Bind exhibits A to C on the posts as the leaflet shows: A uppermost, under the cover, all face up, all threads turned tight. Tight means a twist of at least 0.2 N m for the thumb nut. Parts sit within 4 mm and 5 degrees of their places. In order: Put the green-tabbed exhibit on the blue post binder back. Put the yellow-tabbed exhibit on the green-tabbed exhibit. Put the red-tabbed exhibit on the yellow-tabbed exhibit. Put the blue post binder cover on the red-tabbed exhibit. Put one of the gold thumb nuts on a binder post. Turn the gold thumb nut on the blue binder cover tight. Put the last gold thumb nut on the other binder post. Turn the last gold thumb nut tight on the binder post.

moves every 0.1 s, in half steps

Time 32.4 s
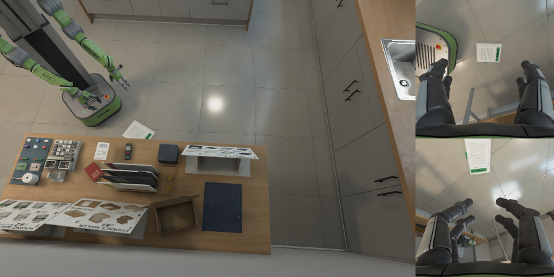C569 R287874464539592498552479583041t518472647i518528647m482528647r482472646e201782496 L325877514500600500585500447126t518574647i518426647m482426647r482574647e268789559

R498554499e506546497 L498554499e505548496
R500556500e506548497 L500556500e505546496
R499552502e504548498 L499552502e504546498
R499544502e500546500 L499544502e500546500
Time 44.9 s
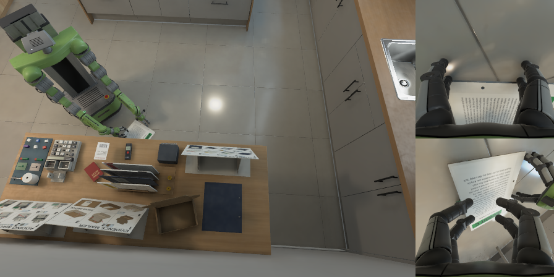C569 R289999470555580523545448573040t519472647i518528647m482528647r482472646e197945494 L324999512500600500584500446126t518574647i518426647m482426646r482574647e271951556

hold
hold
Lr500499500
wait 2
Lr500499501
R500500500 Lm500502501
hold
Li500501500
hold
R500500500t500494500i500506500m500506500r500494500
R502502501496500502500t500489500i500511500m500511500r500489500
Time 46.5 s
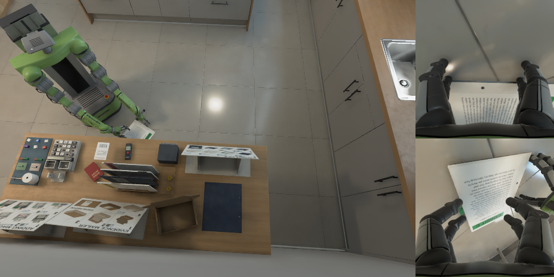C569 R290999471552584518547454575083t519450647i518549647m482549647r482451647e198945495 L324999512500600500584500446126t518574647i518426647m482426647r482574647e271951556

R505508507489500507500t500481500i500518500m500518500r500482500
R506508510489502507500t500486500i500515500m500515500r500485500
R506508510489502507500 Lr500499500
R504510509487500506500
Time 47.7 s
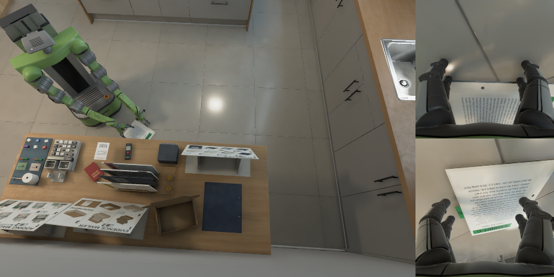C569 R293999475538593497553481583124t519430647i518570647m482570647r482430647e205944500 L324999512500600500584500446126t519574647i518426647m482426647r482574646e271951556

R504508509490500506500 Lr500500501
R503506506493500505500
R502502504494500503500t500496500i500504500m500504500r500496500 Lm500502501
Lt499500500
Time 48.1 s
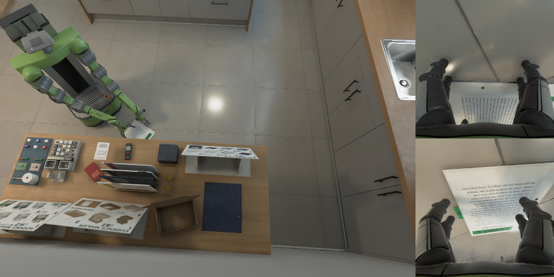C569 R294999477534593490554489584124t519430647i518570647m482570647r482430647e207943501 L324999512500600500584500446126t519574647i518426647m482426647r482574647e271951556

R500500500500500500500
hold
R500502500
R500506500 Lr500499499
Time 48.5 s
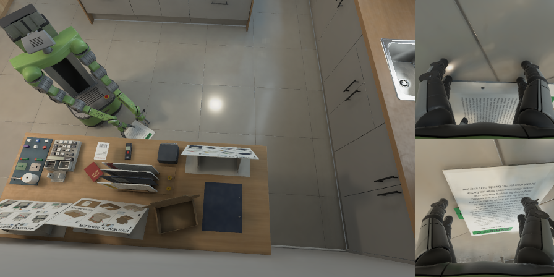C569 R294999477534593490554490584126t519426647i518574647m482574647r482426647e207943501 L324999512500600500584500446126t518574647i518426647m482426647r482574647e271951556

R500512500
R500516500
R499518502
R501514503
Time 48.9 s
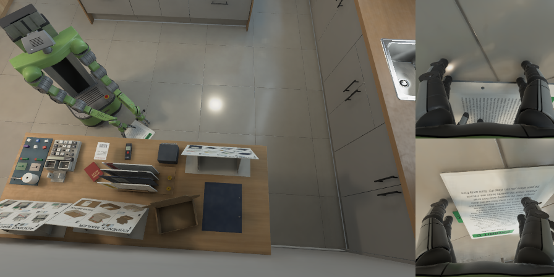C569 R294999477534593490554489584126t519426647i518574647m482574647r482426647e209943500 L324999512500600500584500446126t518574647i518426647m482426647r482574646e271951556

R499510502 Lr500500501
R500506500
R500504500 Lr500500501
hold
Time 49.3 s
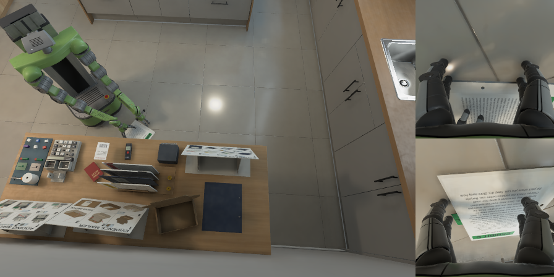C569 R294999477534594490554490584126t519426647i518574647m482574647r482426647e211943500 L324999512500600500584500446126t518574647i518426647m482426647r482574647e271950556

Rt499500500
hold
hold
R502502504
R504500509
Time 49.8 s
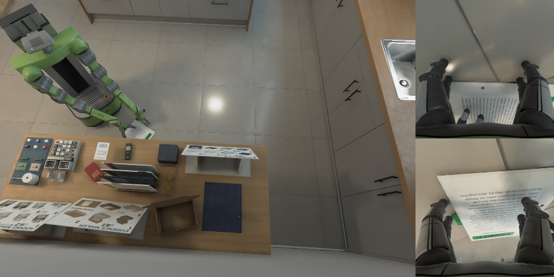C569 R294999477533594489554490583126t518425646i518574647m482574647r482426647e211943500 L324999512500600500584500446126t518574647i518426647m482426647r482574647e271951556

R506500510t500501500
R507500511
R507500511t500503501
R506500510
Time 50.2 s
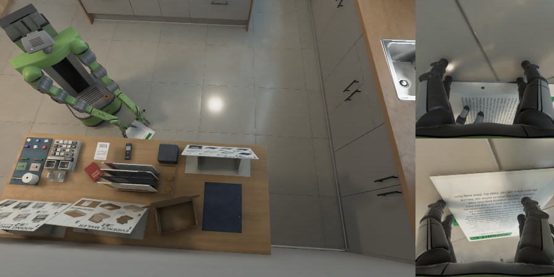C569 R295999479534594489554490584126t518422645i518574647m482574647r482426647e212942501 L324999512500600500584500446126t518574647i518426647m482426647r482574647e271951556

R505498507t500506503 Lt501499501
Rt500508503
Rt501510504 Lt501499500
Rt501511504
Rt501512504
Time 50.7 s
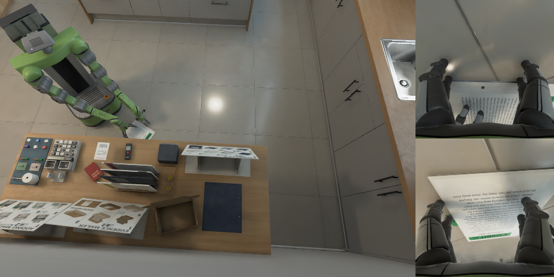C569 R296999480534594489554490584126t518421644i518574647m482574647r482426647e213942501 L324999512500600500584500446126t519574647i518426647m482426647r482574647e271951556

R501494503505500496500t501513505 Lm500502500r500500499
R502490501511500493500t500513505 Lt499500500
R500486500516502488500t500514505
R499482497519502488500t500515505
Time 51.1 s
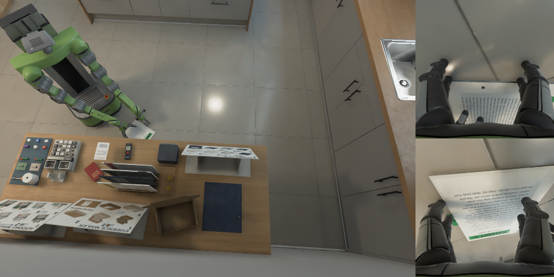C569 R295999480537593495553484583126t518422645i518574647m482574647r482426647e210943500 L324999512500600500584500446126t518574646i518426647m482426646r482574646e271951556

R499480497519500488500t500515505
R499476497520500486500t501515505 Lr500500501
R496476495521500487500 Lm500501501
R499470495521500487500t501508502 Li500501501
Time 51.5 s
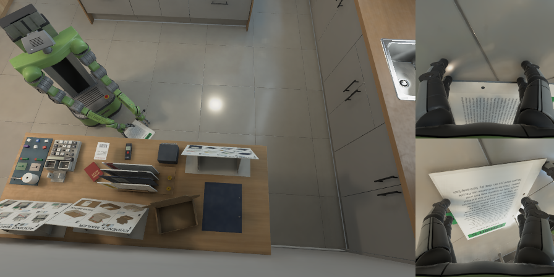C569 R295999479544589507551469580126t518429648i518574647m482574647r482426647e204944498 L324999512500600500584500446126t518574646i518426647m482426646r482575646e271951556

R499464495520500486500
R498464496519500488500t500507502
R499466497518502489500t500507502
R499472497518502489500 Lr500499500
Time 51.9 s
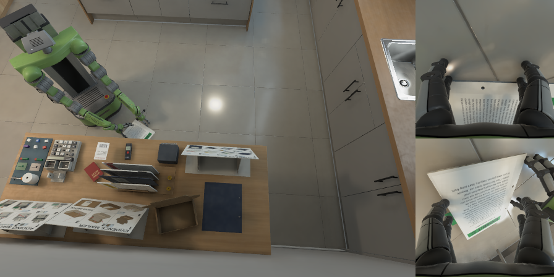C569 R294999478551584517548455575126t518428647i518574647m482574647r482426647e200945497 L324999512500600500584500446126t518574646i518426647m482426647r482574647e271951556

R500480500t500507502
Li500501500
Rt501507502 Lt500500501
hold
hold
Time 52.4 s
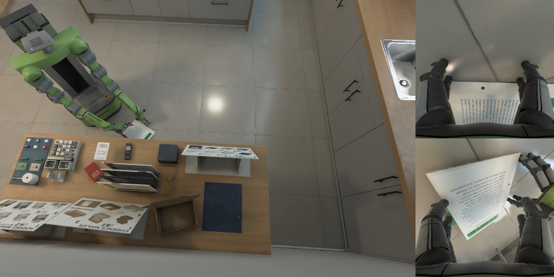C569 R294999478554582520547451573126t518427647i518574647m482574647r482426647e199945497 L324999512500600500584500446126t518574647i518426647m482426647r482574646e271951556

R502494501506500497500t501507502 Li500501500
R500488500511500493500 Lr500499501
R498482496518500489500
R495476493521500487500 Lt501500499
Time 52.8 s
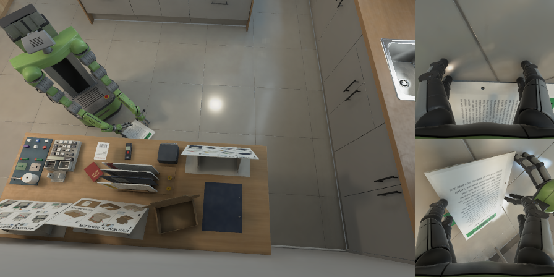C569 R294999477557578526545445570126t519425646i518574647m482574647r482426647e198945496 L324999512500600500584500446126t518574647i518426646m482426647r482574647e271951556

R495468493522500485500
R495464493523500483500
R497462494522500485500
R498462496521500487500t500509503 Lr500499500
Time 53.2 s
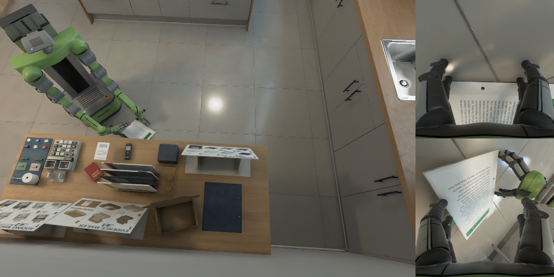C569 R293999476564568536539431561126t519425646i518574647m482574647r482426647e196945493 L324999512500600500584500446126t519574646i518426646m482426647r482574647e271951556

R500462500518500489500
R501464503515500490500 Lt499499500
R501466503514500492500
R501468505514500492500
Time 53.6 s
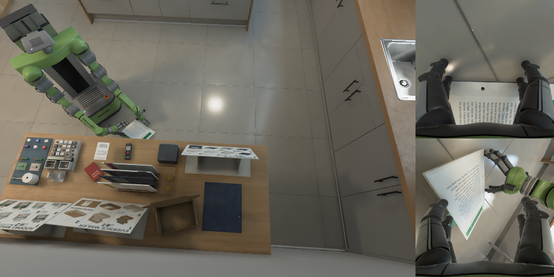C569 R293999475568560542535423554126t518426646i518574647m482574647r482426647e195945493 L324999512500600500584500446126t518574646i518426646m482426647r482574647e271951556

R505468507511500493500
R504470509511500493500
R506476510 Lm500501500
R504482509
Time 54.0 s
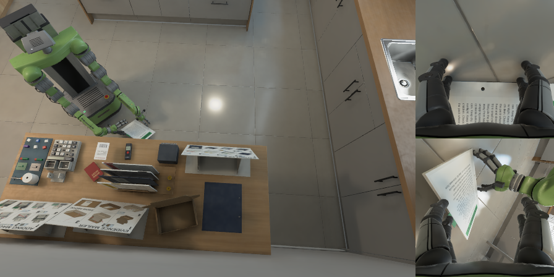C569 R293999476570556545532419550126t518426646i518574647m482574647r482426647e194945493 L324999512500600500584500446126t518574646i518426646m482426647r482574647e271951556

R502490508504500498500 Lt500500501i500501501
R501496505t501508503
Rt501507503
hold
R501500505t500506502i500497500m500497500r500503500
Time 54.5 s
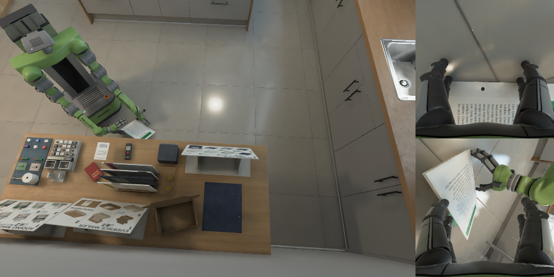C569 R294999477570555546532419550126t518427647i518574647m482574647r482426647e194945493 L324999512500600500584500446126t518574647i518426647m482426646r482574647e271951556

R504494509t500509500i500491500m500491500r500509500
R506486510t500512500i500489500m500489500r500511500 Li500501500m500500501
R506486513501500498500i500490499m500490499r500510499
R506488513t501512500i500490499m500490499r500510499
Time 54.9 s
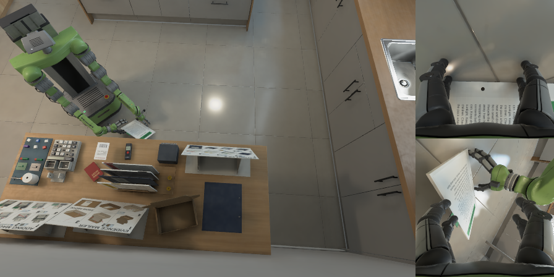C569 R294999478570556545532420550115t518432646i518562647m482562647r482437647e193944494 L324999512500600500584500446126t518574647i518426647m482426647r482574647e271951556

R506490513501500498500t501511501i500490500m500490500r500510500 Lt501500499
R506492510t501511501i500489500m500489500r500512500
R505494512501500498500t500511501i500488500m500488500r500512500
R505494512t500512501i500489500m500489500r500511500 Lt500501500
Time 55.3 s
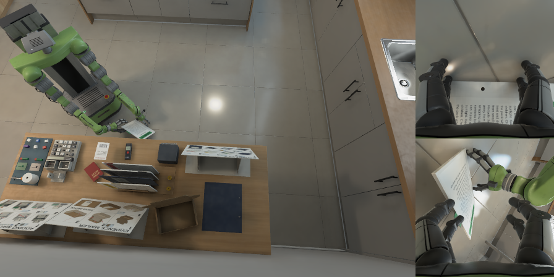C569 R295999479569557545533420551094t518440646i518549647m482550647r482451647e193944495 L324999512500600500584500446126t519574646i518426647m482426647r482574647e271951556

R505494512503500499500t500512501i500488500m500489500r500511500
R504496509503500499500t500512501i500495500m500495500r500505500 Lt499500500
R503496511501500498500t500512501i500495500m500495500r500505500 Lm500501499
R505496512t500512500m500497500r500503500 Lt500499500
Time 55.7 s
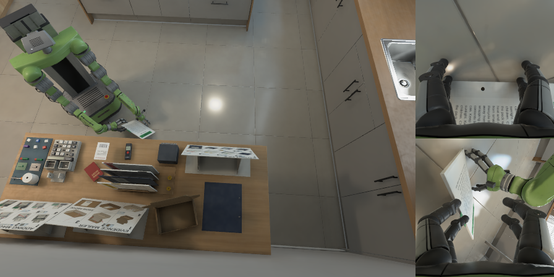C569 R296999480569557544533421551073t518452647i518540647m482540647r482460647e192944496 L324999512500600500584500446126t518574646i518426647m482426647r482574647e271951556

R506496510501500498500t500506500i500499500m500499500r500501500
R504498509t501508500i500485498m500485498r500515498 Lt500499501
R504496509t501520497i500468492m500468492r500532492
R504496509500500500500t500530493i500458484m500458484r500542484
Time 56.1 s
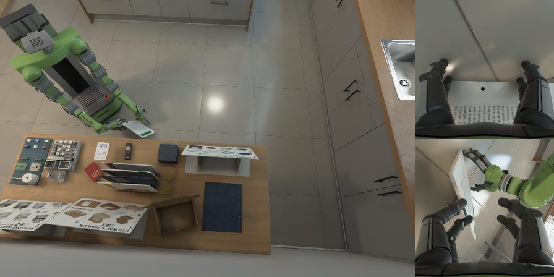C569 R297999481569557544533421552055t518461646i518532646m482532646r482468646e192944496 L324999512500600500584500446126t519574646i518426647m482426646r482574647e271951556

R504496509t500498501i500512502m500512502r500488502 Lm500500501
R503494506
R501496505500500500500
R501496505
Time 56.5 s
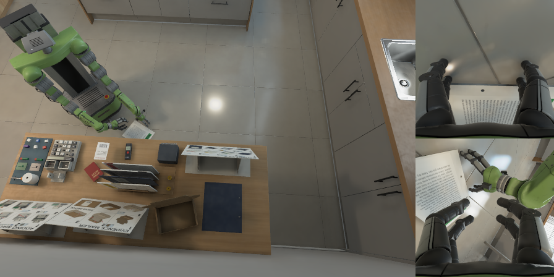C569 R298998483569558544533421552053t518464647i518533647m482534647r482467647e192944497 L324999512500600500585500447126t518574647i518426647m482426647r482574647e271951556

R503496506
R503496506497500501500
R502496504
R502496504 Lm500501500
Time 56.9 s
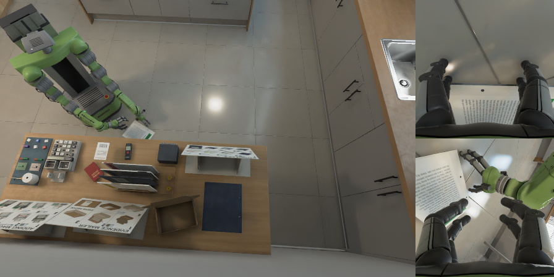C569 R298998484568559543534422553058t518463647i518537647m482537647r482463647e192944498 L324999512500600500585500447126t518574647i518426647m482426647r482574647e271951556

R503494506
R503494506
hold
Li500500501
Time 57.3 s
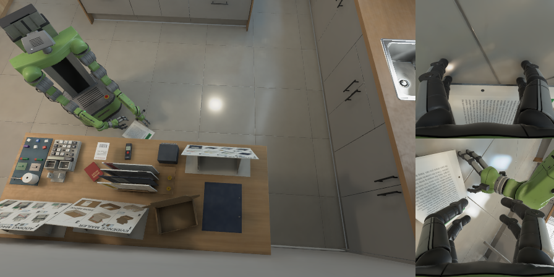C569 R299997485568559543534422553058t518463647i518537647m482537647r482463647e192944498 L324999512500600500585500447126t518574647i518426647m482426646r482574647e271951556

hold
hold
R495506493495500504500t500495500i500506500m500505500r500494500 Lt499500500i500501500
R489512482490500506500t500489500i500511500m500511500r500489500
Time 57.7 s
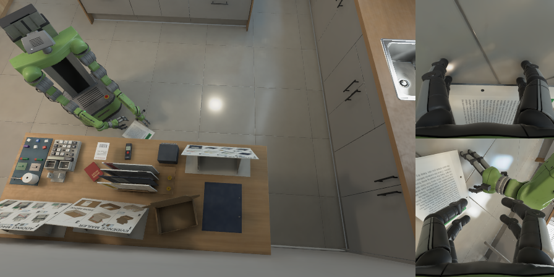C569 R298998484567561542535424554064t518460647i518540647m482540647r482460647e192943498 L324999512500600500585500447126t518574647i518426647m482426646r482574647e271951556

R481518473483500509500t500485500i500516500m500516500r500484500 Lm500501501
R478524466480500511500t500483500i500518500m500518500r500482500
R475528463478500515500t500482500i500518500m500518500r500482500 Li500501500
R475530463478500515500t500482499i500518499m500518499r500482499 Lt501500500
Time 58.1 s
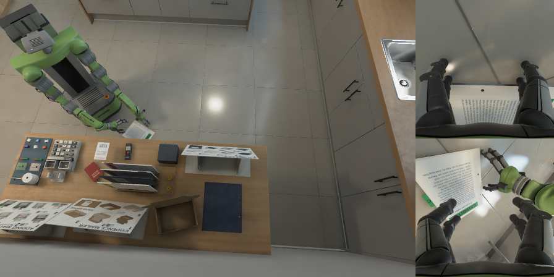C569 R293999477562572533541435565107t518438647i518561647m482561647r482439647e192943498 L324999512500600500585500447126t518574647i518426647m482426647r482574647e271951556

R475528463478500515500m500513499 Lt501500499
R475528463478502515500t500493499
R476528461478502515500t500498500i500503500r500497500 Lm500501500r500500501
R475530463479500513500
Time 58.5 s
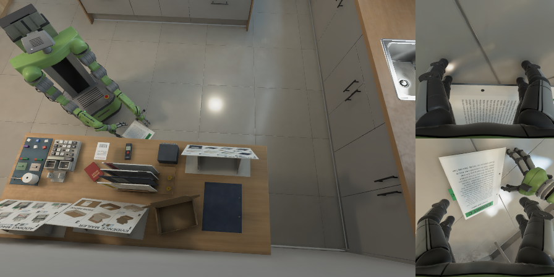C569 R288999468554582521547451573126t518428646i518571646m482571646r482429646e192943497 L324999512500600500585500447126t519574646i518426647m482426647r482574647e271951556

R475528463479500513500 Lt500500501
R475528463478500515500
R478528462478500515500 Lr500500499
R477528464476500514500
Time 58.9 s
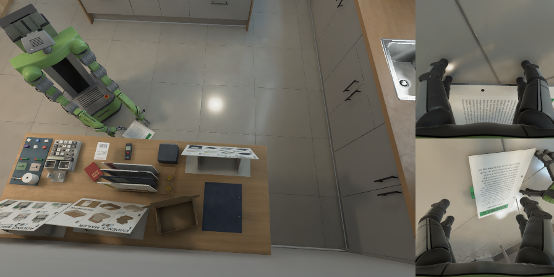C569 R283999461546588510550465579126t518429646i518571647m482571646r482429647e192944497 L324999512500600500585500447126t519574647i518426647m482426647r482574647e271951556

R475528463476500514500 Lr500500499
R475528463479502513500
R476528461479502513500
R475530463478500515500
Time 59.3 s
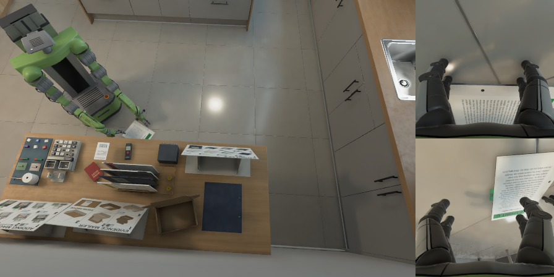C569 R277999451536593493553485583126t518429646i518571647m482571646r482429647e193945497 L324999512500600500585500447126t519574647i518426646m482426647r482574646e271951556

R478532466479500513500
R480536470480500511500
R483538477483500509500
R488538484490502506500
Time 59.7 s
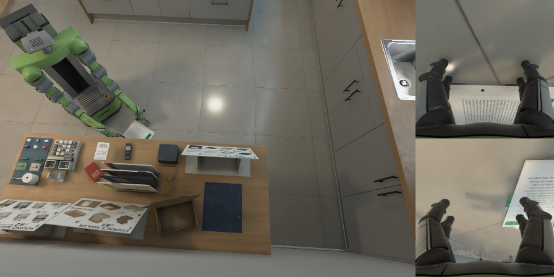C569 R273999445529594482554500584126t518429646i518571647m482571646r482429647e194946496 L324999512500600500585500447126t519574647i518426646m482426647r482574646e271951556

R495540493
R499538497497500501500 Lt499500499
R498532499 Lr500499500
R499522502t500498500i500502500m500502500r500498500 Lr500499501
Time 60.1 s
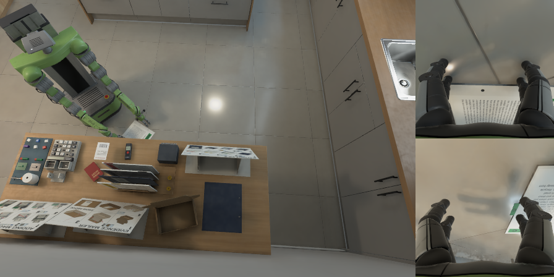C569 R273999444528594480554502584126t518429646i518571647m482571646r482429647e197946495 L324999512500600500585500447126t518574646i518426646m482426647r482574646e271951556

R499512502t500497500i500503500m500503500r500497500
Ri500502500r500498500 Lt500500501
hold
hold
R500502500 Lt501500500
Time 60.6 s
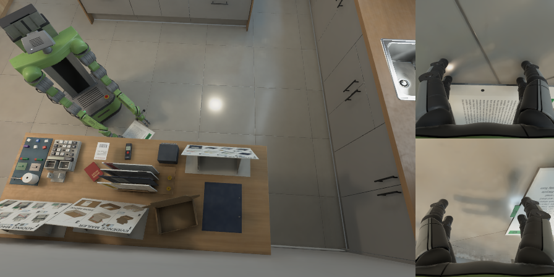C569 R273999445528594480554502584126t518426646i518574646m482574646r482426646e197946494 L324999512500600500585500447126t518574647i518426646m482426647r482574647e271951556

R500508500
R500514500 Lr500499500
R500518500 Lt500499500
R500518500 Lt500499500
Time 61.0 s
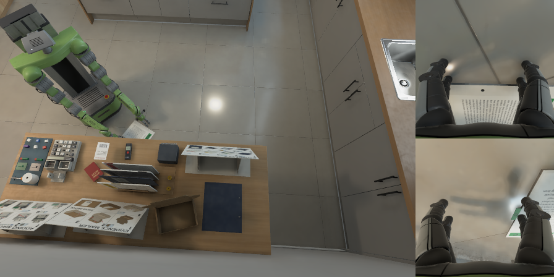C569 R273999445528594480554502584126t518426646i518574646m482574646r482426646e199946493 L324999512500600500584500446126t519574646i518426646m482426647r482574647e271951556

R500514500
R498512499
R500508500
R499506502
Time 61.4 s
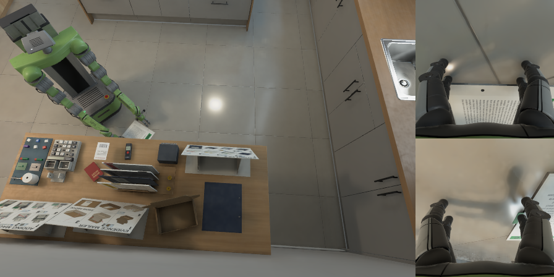C569 R273999444528594480554502584126t518426646i518574646m482574646r482426646e200946493 L324999512500600500584500446126t518574646i518426646m482426647r482574647e271951556

R500504500
hold
hold
R503500506
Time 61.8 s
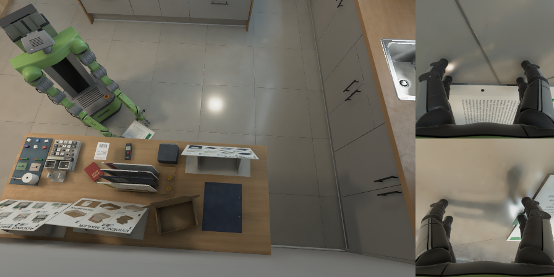C569 R273999444528594481554501584126t518426646i518575646m482574646r482426646e200946492 L324999512500600500584500447126t518574646i518426646m482426647r482574647e271951556

R507500511
R508502514 Lt500500501
R508502514 Li500501501
R507502516
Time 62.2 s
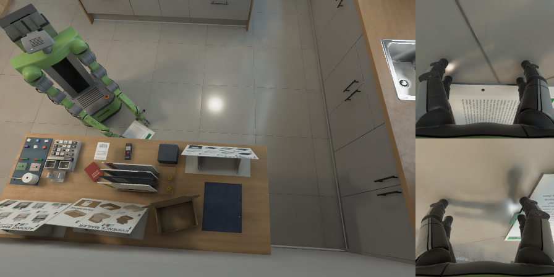C569 R274999446528594481554501584126t518426646i518572647m482574646r482426646e201946493 L324999512500600500584500446126t518574647i518426646m482426647r482574647e271950556

R507504516 Lt500499500
R506504513i500505498
R505504512
R502502508i500508497
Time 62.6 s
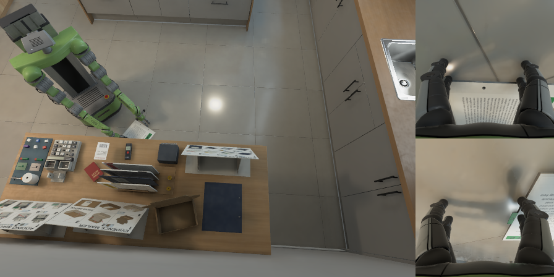C569 R275999448529594481554501584126t518426646i518568648m482574646r482426646e201946493 L324999512500600500584500446126t518574647i518426647m482426647r482574647e271950556

R501500505i500511496 Lr500499501
R500496504i500513496 Li500501500
R501490503i500514495
R501482503i500515494
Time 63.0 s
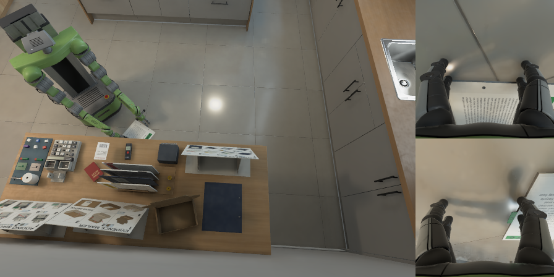C569 R276999449528594481554501584126t518426646i518568649m482574646r482426646e201946494 L324999512500600500584500446126t518574647i518426647m482426647r482574647e271951556

R501478503i500516493 Lr500499500
R502472504i500515494
R501466503i500499501
R502460504i500493503
